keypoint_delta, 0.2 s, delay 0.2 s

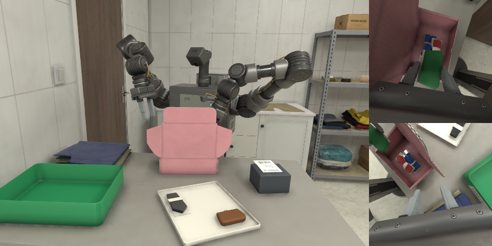R -148 253 1079, 22 97 -12, -48 0 -88, 46. L 103 335 1113, -42 91 -1, -3 0 100, 51. Base. Camera 504, 0 26 97, 100 -2 0

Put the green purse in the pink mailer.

R500500500 L458600496499499494499499507 B500500500
